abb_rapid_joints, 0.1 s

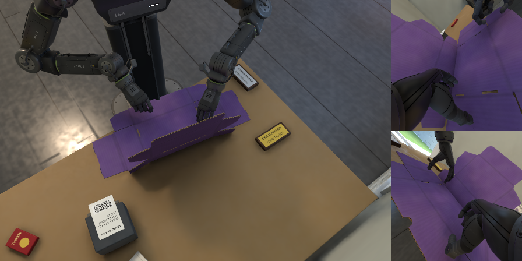R joints -10 39 -46 137 -15 -59 43, 330 -78 42, 24 9 -97, 89 37 25, 25, tips 13 13 91, 13 66 92, 5 37 63, -8 34 56, -18 33 50. L joints 25 47 -51 118 43 -56 -2, 436 122 45, 10 6 -99, -58 82 -1, 71, tips 13 2 105, 18 -81 106, 3 -81 105, -11 -81 102, -23 -82 89. Torso joints 736. Base. Camera 970 -151 1038, -43 19 -88, 38 92 1
T_ROB_R: MoveAbsJ [-9.8,39.2,-46.3,137.1,-15.0,-59.1,43.0], vmax, fine, tool0;
T_ROB_R: g_MoveTo 25.1;
T_ROB_R: Set_thumb [13.0,13.4,90.8];
T_ROB_R: Set_index [13.2,65.6,91.5];
T_ROB_R: Set_middle [5.5,36.5,62.6];
T_ROB_R: Set_ring [-8.2,33.6,55.7];
T_ROB_R: Set_little [-17.6,33.1,49.5];
T_ROB_L: MoveAbsJ [24.9,47.5,-50.6,117.9,43.0,-56.0,-1.6], vmax, fine, tool0;
T_ROB_L: g_MoveTo 70.9;
T_ROB_L: Set_thumb [12.7,2.3,104.5];
T_ROB_L: Set_index [18.0,-81.2,105.5];
T_ROB_L: Set_middle [3.4,-81.2,105.0];
T_ROB_L: Set_ring [-10.6,-80.9,102.4];
T_ROB_L: Set_little [-22.9,-81.8,88.8];
Set_torso [735.9];
Set_base [0.0,0.0,0.0];

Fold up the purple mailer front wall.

T_ROB_R: MoveAbsJ [-15.6,35.4,-50.8,136.0,-27.4,-54.8,44.6], vmax, fine, tool0;
T_ROB_R: Set_thumb [13.0,13.5,90.8];
T_ROB_R: Set_index [13.1,66.0,90.9];
T_ROB_R: Set_middle [5.5,36.6,62.7];
T_ROB_R: Set_ring [-8.3,33.6,55.6];
T_ROB_R: Set_little [-17.4,33.1,49.6];
T_ROB_L: MoveAbsJ [29.9,40.1,-56.1,115.3,41.9,-58.3,-9.3], vmax, fine, tool0;
T_ROB_L: g_MoveTo 70.7;
T_ROB_L: Set_thumb [12.6,2.6,104.5];
T_ROB_L: Set_middle [3.6,-80.8,105.0];
T_ROB_L: Set_ring [-10.6,-81.1,102.4];
T_ROB_L: Set_little [-22.8,-81.9,88.8];
Set_base [0.0,-0.1,0.0];
